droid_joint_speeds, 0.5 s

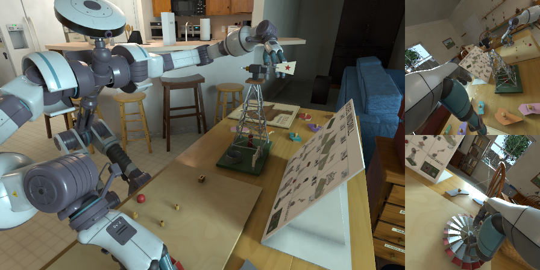R joints 92 59 -47 98 59 -65 22, 854 -386 43, 9 1 -100, 98 15 9, 15, tips 24 33 133, 26 83 135, 8 54 93. L joints 119 87 -64 95 123 -65 -38, 685 528 256, 20 -21 -96, -68 67 -29, 119, tips 21 14 152, 30 -130 154, 6 -130 154. Torso joints 275. Camera 1108 -537 491, -56 71 -44, 79 61 -2

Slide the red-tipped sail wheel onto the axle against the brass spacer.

[-0.03, 0.00, 0.00, 0.00, -0.02, 0.03, 0.00, 0.89, 0.000, 0.006, 0.000, 0.000, -0.006, 0.000, 0.000, 0.000, 0.000, 0.00, 0.00, 0.00, 0.00, 0.00, 0.00, 0.00, 0.00, 0.000, 0.000, 0.000, 0.000, 0.000, 0.000, 0.000, 0.000, 0.000, 0.000]
